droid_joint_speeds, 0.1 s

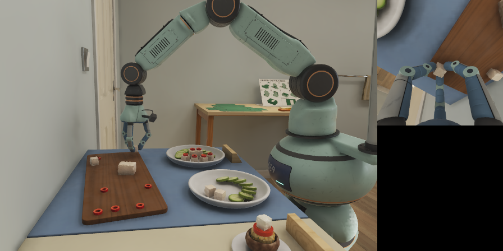R joints 12 42 84 2 46 -26, 554 -121 47, 1 0 -100, 97 22 1, 20, tips 0 -18 146, 16 8 147, -17 9 147. Torso joints 291. Base. Camera 525 780 309, -17 -96 -20, -98 17 3

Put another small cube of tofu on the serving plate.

[-0.17, -0.38, 0.48, -0.03, -0.13, 0.37, 0.96, 0.000, 0.009, -0.009, 0.000, 0.000, 0.000, 0.000, 0.000, 0.000, 0.000, 0.000, 0.000, 0.00]
